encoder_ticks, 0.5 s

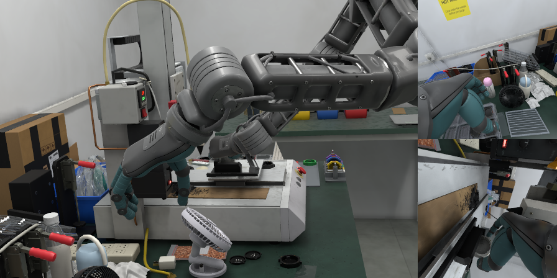R joints 31 -5 -87 57 -32 -95 44, 474 -27 214, 27 -85 -45, 96 29 2, 34, tips 15 14 124, 16 80 125, 6 45 63, -10 42 56. L joints -40 30 63 94 78 -66 -17, 230 690 367, 16 -29 -94, -88 -48 0, 60, tips 15 -9 125, 21 -84 125, 5 -84 125, -13 -85 122. Torso joints 622. Base. Camera -187 1267 629, 47 -85 -24, -88 -47 -7
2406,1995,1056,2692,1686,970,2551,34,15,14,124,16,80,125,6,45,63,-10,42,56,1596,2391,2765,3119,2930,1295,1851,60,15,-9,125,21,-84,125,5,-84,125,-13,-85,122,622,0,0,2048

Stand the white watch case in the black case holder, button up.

2402,1989,1054,2673,1683,980,2562,18,16,26,123,16,68,124,6,45,63,-10,42,56,1596,2390,2765,3119,2930,1295,1851,60,15,-9,125,21,-84,125,5,-84,125,-13,-85,122,622,0,0,2048
